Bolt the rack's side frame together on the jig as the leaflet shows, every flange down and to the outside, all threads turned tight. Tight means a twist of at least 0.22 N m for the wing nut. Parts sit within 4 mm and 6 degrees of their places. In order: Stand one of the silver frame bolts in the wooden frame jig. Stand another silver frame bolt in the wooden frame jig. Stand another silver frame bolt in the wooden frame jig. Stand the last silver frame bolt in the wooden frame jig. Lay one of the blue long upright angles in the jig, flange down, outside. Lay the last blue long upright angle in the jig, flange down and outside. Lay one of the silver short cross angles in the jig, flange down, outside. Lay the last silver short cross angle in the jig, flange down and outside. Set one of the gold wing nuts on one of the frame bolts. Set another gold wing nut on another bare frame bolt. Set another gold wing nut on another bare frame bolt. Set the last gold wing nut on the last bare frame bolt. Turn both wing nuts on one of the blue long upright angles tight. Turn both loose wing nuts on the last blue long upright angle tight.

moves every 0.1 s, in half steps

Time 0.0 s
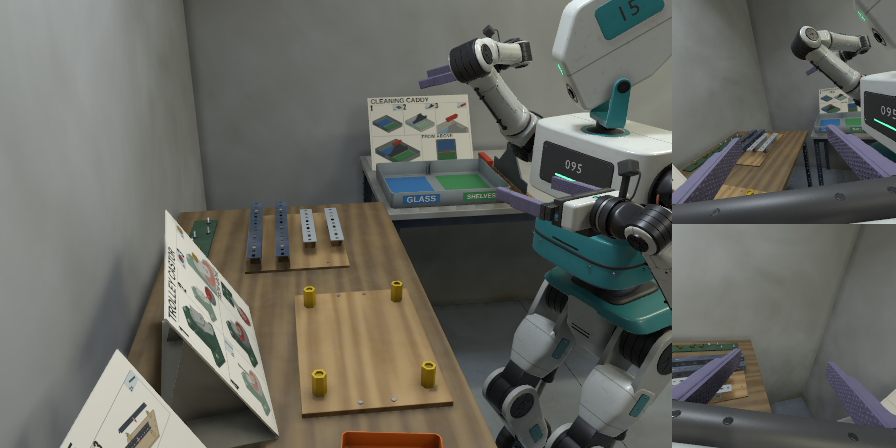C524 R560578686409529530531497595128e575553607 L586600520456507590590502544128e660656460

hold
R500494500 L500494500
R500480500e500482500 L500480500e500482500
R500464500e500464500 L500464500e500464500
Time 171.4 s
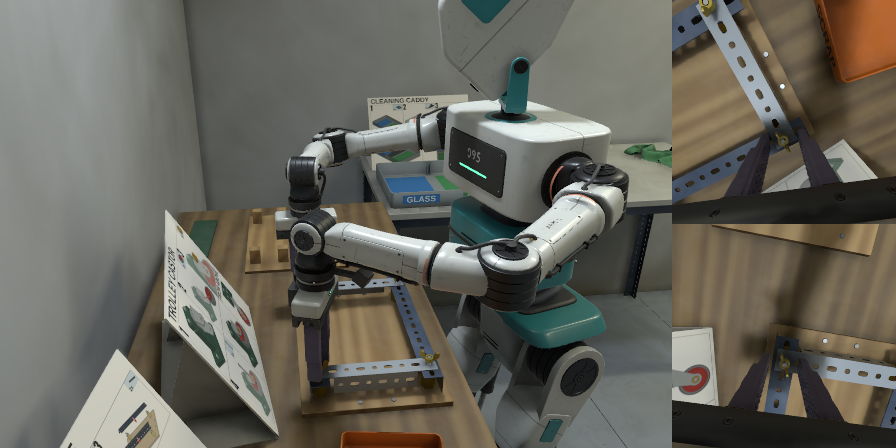C524 R479665541500600500599500512042e492607614 L486665466500600500476500403042e554601436

R500500500
R498500500500492500500 L500500500500492500500
R500500500498450500500 L500500502500450500500
R500500500498406500500 L500500500500406500500
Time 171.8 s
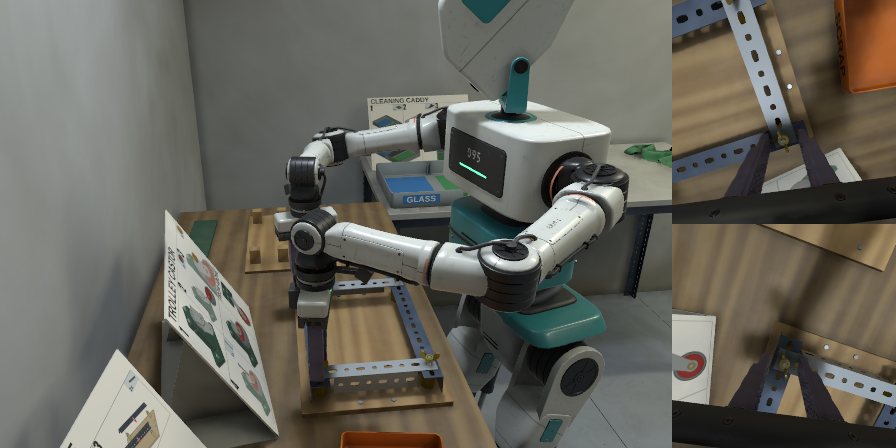C524 R479665541500600499593500537042e492607615 L485665466500600500502500400042e554601436

R500498500500384500500 L500500500500386500500
R500500500500382500500 L500500500500382500500
R500500500500382500500 L500500500500380500500
R500500502500380500500 L500500500500380500500
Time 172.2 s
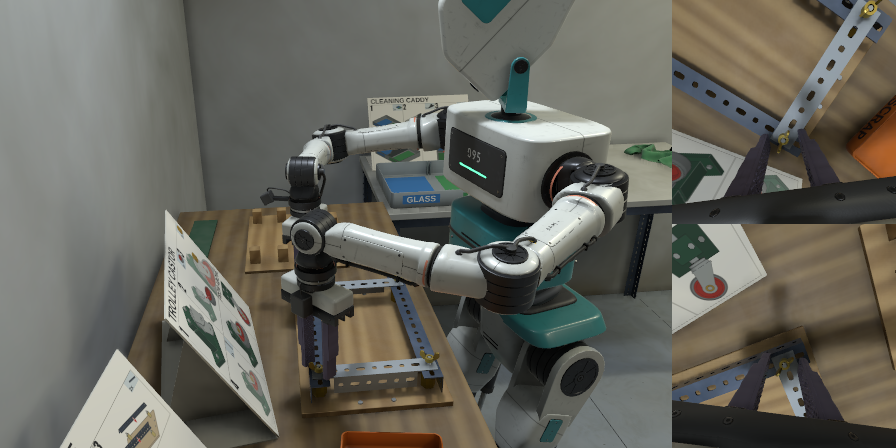C524 R478664541500600500530500595042e492605615 L486664466500600500579500439042e554602436

R500500500498380500500 L500500500500382500500
R500500500498382500500 L500500500500382500500
R500500500500382502500 L500500502500382500500
R500500500500382502500 L500500502500382500500
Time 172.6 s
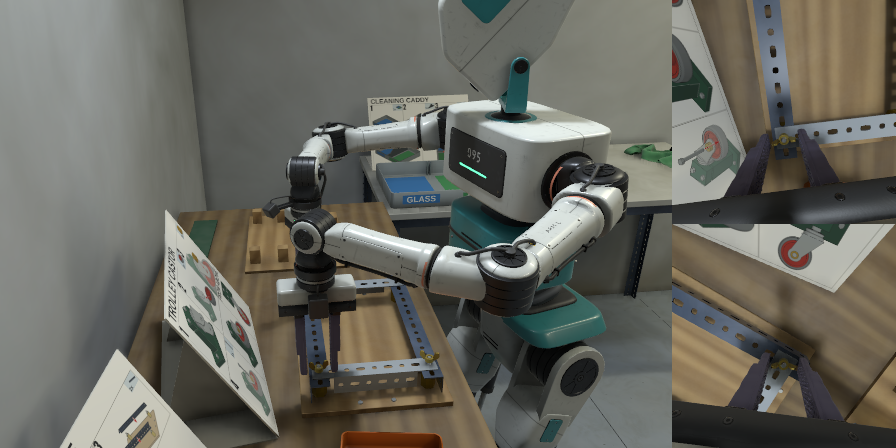C524 R478665541500600500444500583042e492604615 L486664467500600500597500523042e554603436

R500500498500382500500 L500500500500382500500
R500500500500382498500 L500500500500380502500
R500500500500380500500 L500500500500380502500
R500500500500380500500 L500500500500382500500
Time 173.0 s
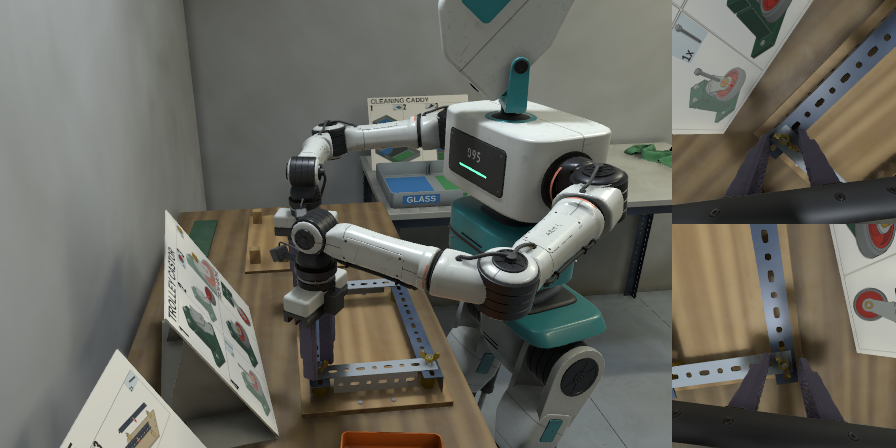C524 R479665541500600500400500508042e491602615 L486664466500600500542500591042e554605436

R500500500500382500500 L500500500500382500500
R500500500498382500500 L500500500500382500500
R500500500500382500500 L500500500500382500500
R500500500500382500500 L500500500500382500500
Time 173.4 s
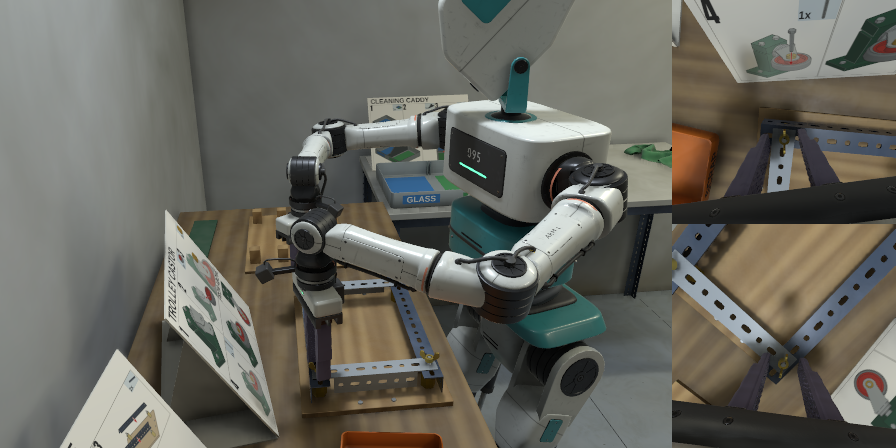C524 R479664541500600500431500427042e491601615 L486664467500600500456500590042e554606437

R500500500500382500500 L500500500500382500500
R500500500500382500500 L500500500500382500500
R500500500500382500500 L500500500500382500500
R500500500500380500500 L500500500500380500500
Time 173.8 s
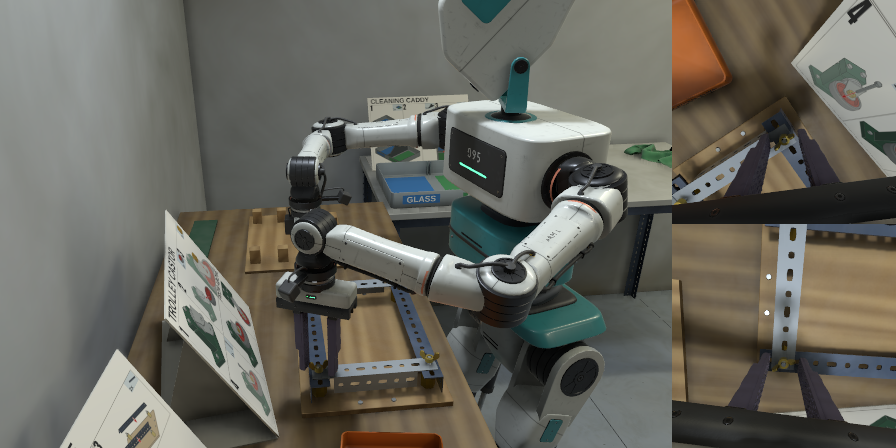C524 R479665541500600499514499401042e491600615 L486664466500600500402500522042e554608437

R500500500500380500500 L500500500500380500500e499518506
R500500500500382500500 L500502500500382500500
R500500500500382500500 L500500500500382500500
R500500500500390502460 L500500500500390500460
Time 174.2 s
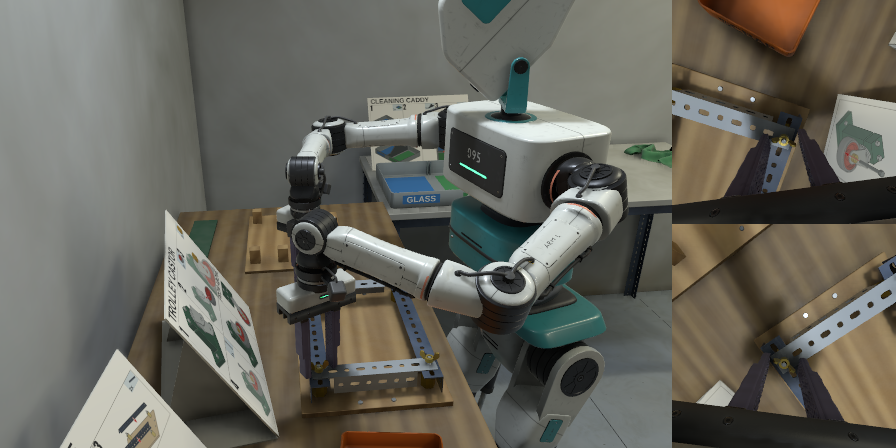C524 R479665541500600500586499448042e491600615 L485664466499600500422500438042e554612438

R500500500500432502460 L500500500500432500460
R500500500500476500460 L500500500500476498460
R500500500500496500460
L498500500500500500490
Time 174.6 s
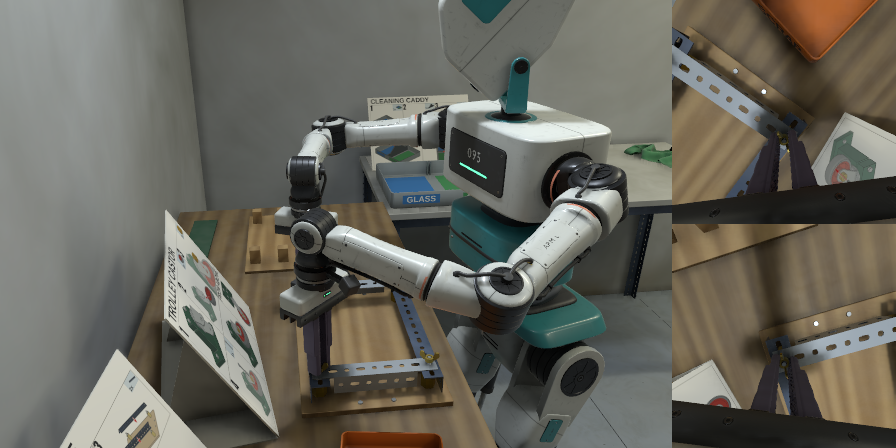C524 R479664541500600499594500467014e491599615 L486664466501600500436500423014e553612439

L500502500500500502493
L500502500500500502493
L500502500500500500493
hold
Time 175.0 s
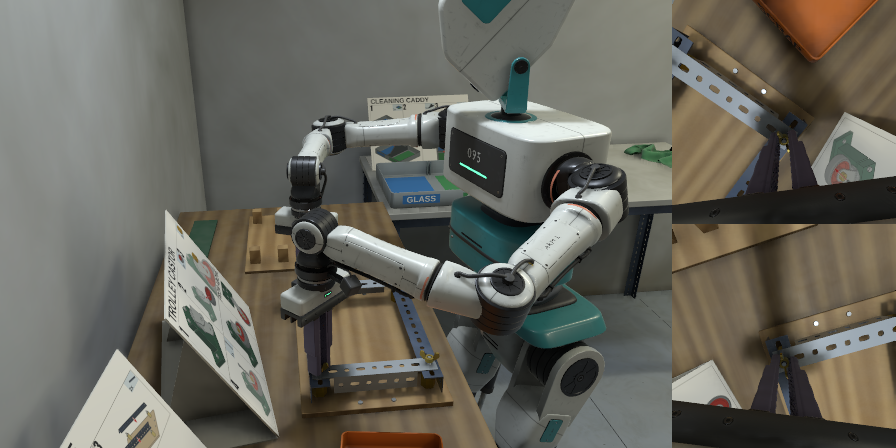C524 R479664541500600499594500467013e491599615 L486664466500600500436500423014e554613439

hold
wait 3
R500500502500550500500e500496502 L500502500500550500500
R500500502500600500500 L500502500500600500500
R500500500502616498500 L500502500500618500500
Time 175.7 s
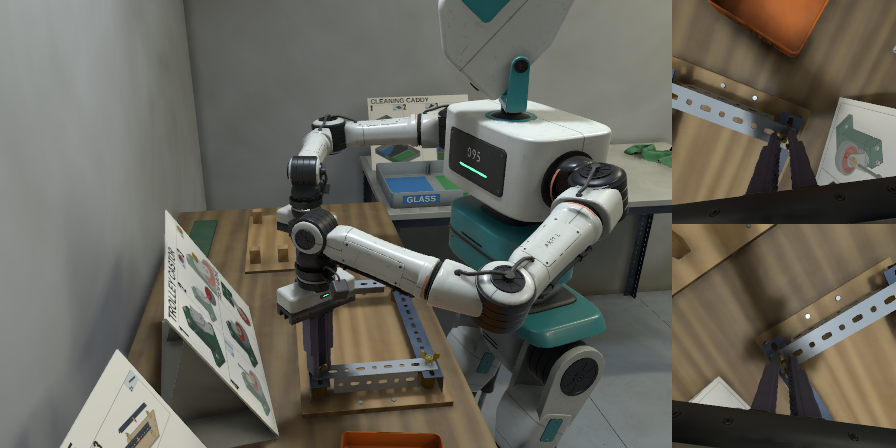C524 R479664541499600499576500435013e491599616 L486664466500600500413500451013e554611438

R500500500502618498500 L500502500500618500500
R500500500500620500500 L500502500500618500500
R500500500500618500500 L500502500500618500500
R500500500500618498500 L500502500500620500500
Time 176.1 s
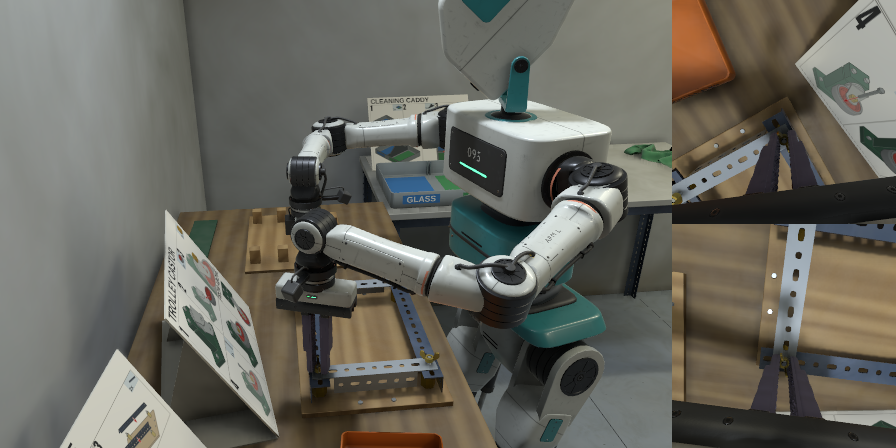C524 R478664541500600500497500400013e491600615 L485664466500600500407500537013e554609437

R502500500500618500500 L500502500500620500500
R502500498500620500500 L502502500500618500500
R502500498498620500500e500502502 L502502500500618500500
R500500498498618500500 L502502500500620500500
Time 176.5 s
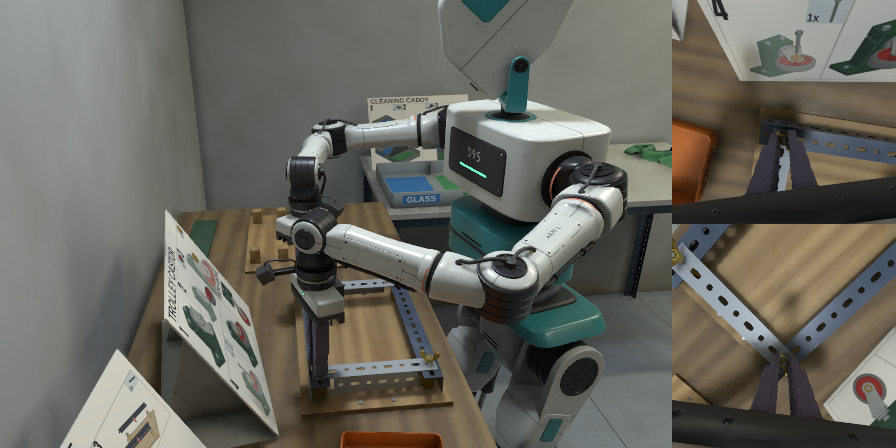C524 R479665541500600500420500440013e491601615 L485664467499600500471500596013e554606437

R500500498498618500500 L502502500500620498500
R500500498500620500500 L502502500500618498500
R500500496500618500500 L502502498500618500500
R500500496498618500500 L502502498500618500500
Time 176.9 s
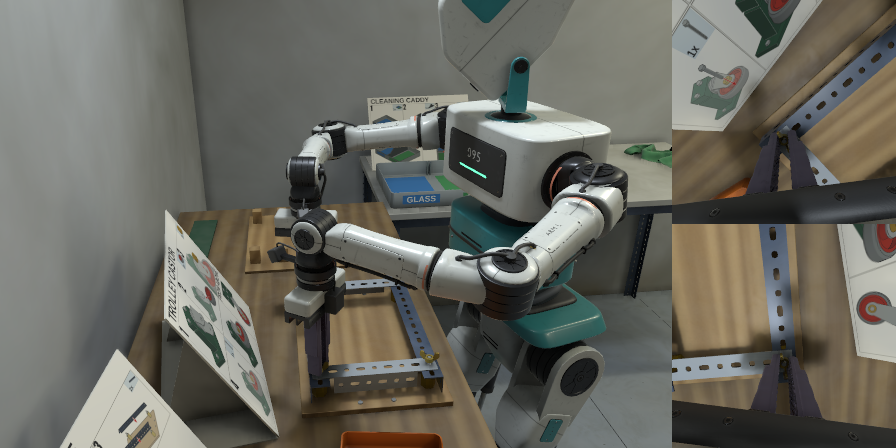C524 R479665541501600500403500524013e491602615 L485664467499600501557500582013e554605436

R498500496498620502500 L502502498498618500500
R498500498500620500500 L502502498498620498500
R498500498500618500500e500500500 L502502498500620498500
R498500498500618502500 L500502498500618498500
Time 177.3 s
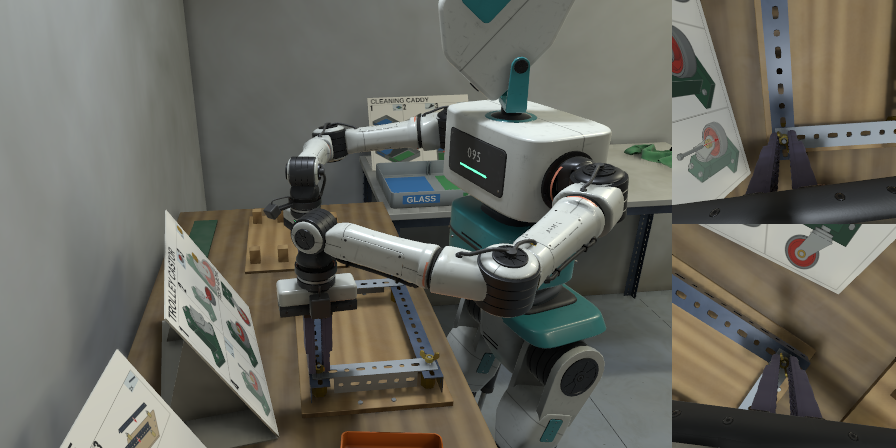C524 R479665541501600500458500591013e492604615 L486664467500600500600500507013e554603436

R498500498500620502500 L500502496500618500500
R496500498500620502500 L500502496498618500500
R496500498500618500500 L500502498498618500500
R496500500500618500500 L500502498498620500500
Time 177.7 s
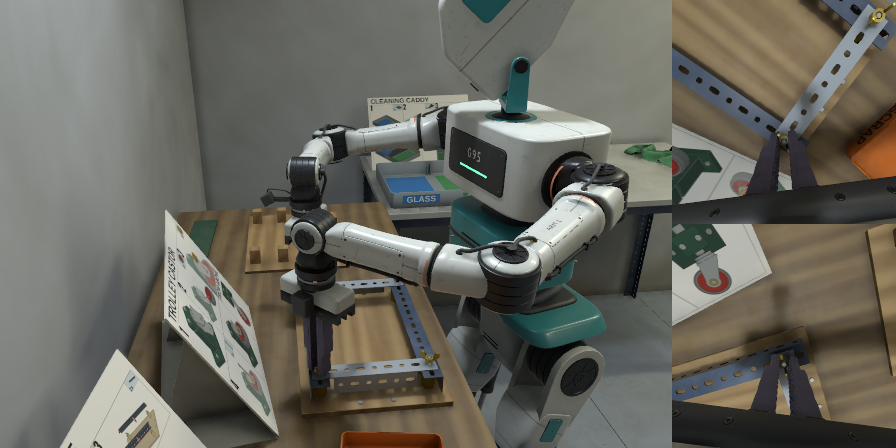C524 R479665541501600500545500589013e492605615 L486664467500600500568500427013e554602436

R496500500500620502500 L500502498500620500500
R498500500502620502500 L500502498500618500500
R498500500502610500529 L500502498500610500530
R498500500500570500500 L498502498498570500500
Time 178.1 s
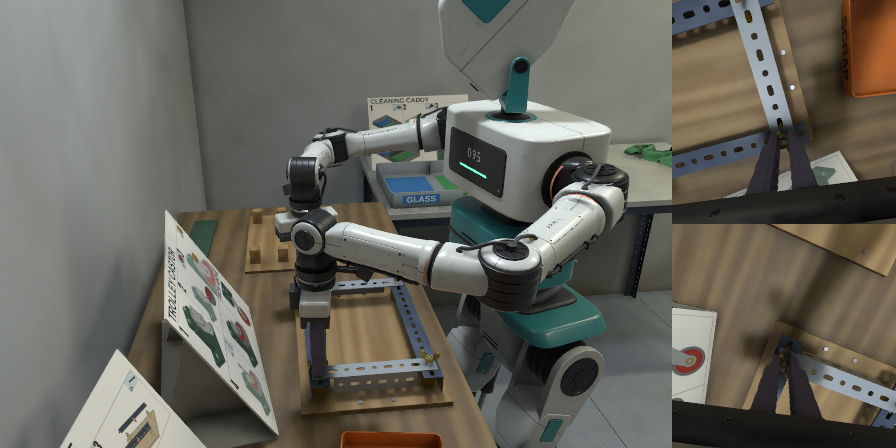C524 R479665541500600500597500523013e492607614 L486664467500600501487501401013e554601436

hold
hold
hold
hold
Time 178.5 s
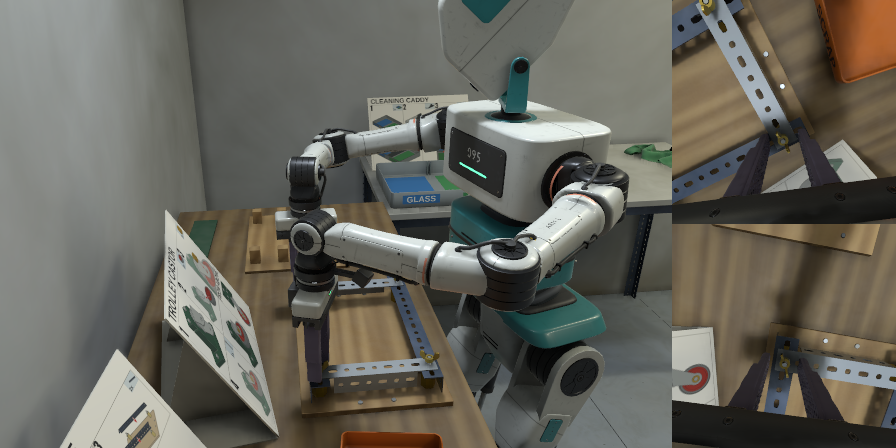C524 R478665541500600499599500512042e492608614 L485665466500600500477500403043e554601436

R500502502500492500500 L500500502500492500500
R500502500500450500500 L500500502502452500500
R500500500500406500500 L500500500502406500500
R500498500500386500500 L500500498500384500500
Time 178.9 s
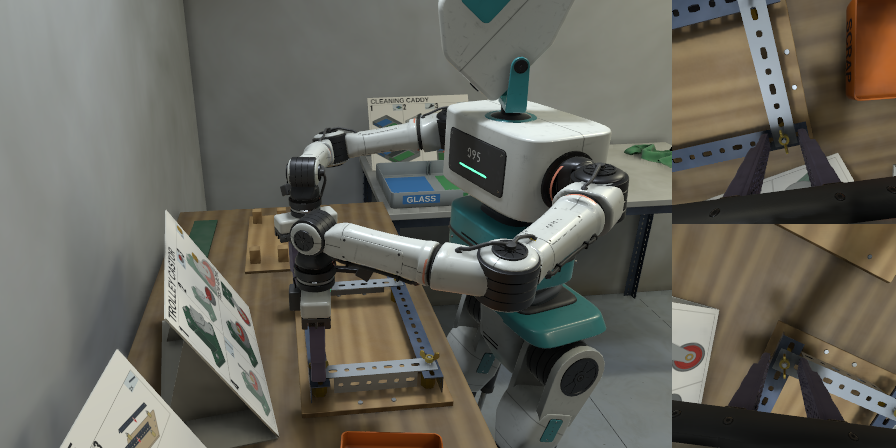C524 R479665541500600500588500547042e492607615 L485665467500600500513500401043e554601436

R500500500500382500500 L500500500500382500500
R500500500500382500500 L500500502500382500500
R500500500500382500500 L500500500500382500500
R500500500498380500500 L500498500500382500500
